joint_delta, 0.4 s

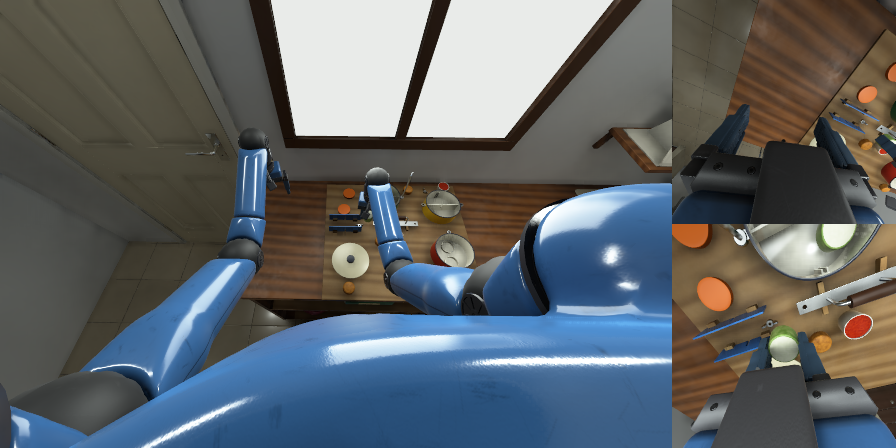R joints 7 15 86 0 -102 19, 526 -268 111, -1 0 -100, -44 -90 0, 39. L joints -14 40 71 0 -110 14, 634 74 246, 0 0 -100, 0 -100 0, 94. Torso joints 785. Base. Camera 95 -17 893, 48 -13 -87, -25 -97 0

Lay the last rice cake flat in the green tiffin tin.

R558630321500551641499 L500500501500499500500 B500500500
